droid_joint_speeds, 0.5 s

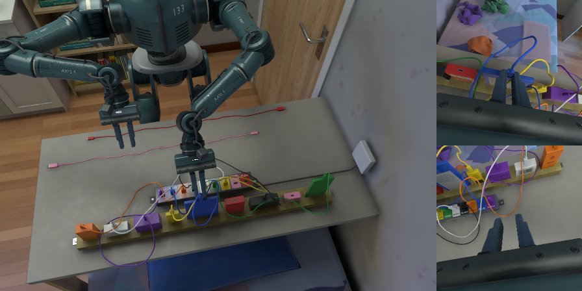R joints 109 47 -102 123 67 -77 79, 485 -161 199, 58 -1 -82, 0 -100 1, 23. L joints 102 10 -112 72 61 -57 78, 674 30 165, 72 0 -69, 1 -100 1, 10. Torso joints 408. Base. Camera 1074 5 1052, -52 10 -85, 19 98 0

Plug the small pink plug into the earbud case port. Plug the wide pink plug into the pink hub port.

[0.01, 0.01, 0.00, 0.02, 0.00, -0.01, 0.01, 0.79, 0.08, 0.01, 0.00, 0.03, 0.07, -0.03, -0.03, 0.79, 0.000, 0.000, 0.000, 0.000]
